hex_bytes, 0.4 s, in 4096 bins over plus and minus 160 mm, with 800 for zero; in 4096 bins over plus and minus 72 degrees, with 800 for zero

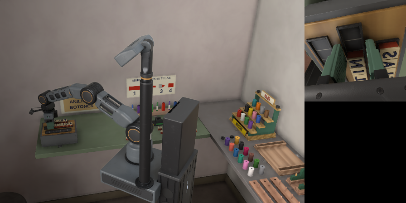R -587 999 1549, 0 100 -1, -24 1 97, 33. Base. Camera 1095, 1 47 88, 100 -3 0

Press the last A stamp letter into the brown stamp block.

7A67F06C4800801839A5F800800800
